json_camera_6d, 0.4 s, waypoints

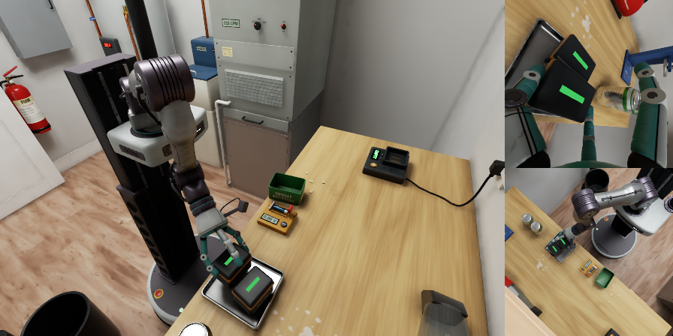R -52 215 574, 46 87 -16, -54 13 -83, 102, tips 0 -65 121, 59 34 123, -34 20 128. Camera 630, -4 -78 -63
{"arm": {"position": [-0.052, 0.215, 0.574], "rotation": [0.706, -0.472, -0.529, -0.537, 0.130, -0.833], "gripper": 0.102, "thumb": [0.000, -0.065, 0.121], "index": [0.059, 0.034, 0.123], "middle": [-0.034, 0.020, 0.128]}}

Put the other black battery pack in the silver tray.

{"arm": {"position": [-0.052, 0.212, 0.576], "rotation": [0.705, -0.470, -0.531, -0.536, 0.138, -0.833], "gripper": 0.087, "thumb": [0.000, -0.049, 0.123], "index": [0.059, 0.034, 0.123], "middle": [-0.016, 0.010, 0.125]}}
